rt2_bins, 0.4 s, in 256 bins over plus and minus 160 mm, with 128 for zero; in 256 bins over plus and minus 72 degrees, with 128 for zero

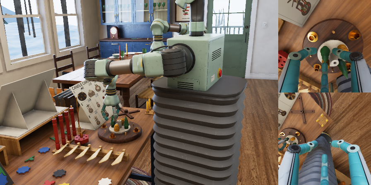R 389 -352 355, 0 0 -100, -90 -43 0, 44, tips 0 -30 146, 26 15 147, -26 15 147. L 510 7 92, 1 1 -100, -10 -100 -1, 48, tips 0 32 146, 28 -16 147, -28 -16 146. Base. Camera -333 1087 672, 49 -82 -30, -86 -51 -3

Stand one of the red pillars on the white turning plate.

0 128 128 128 128 128 128 176 128 128 128 128 128 128 128 128 128 138 153 176 128 128 126 168 128 128 128 128 128 128 128 128 128 128 128 128
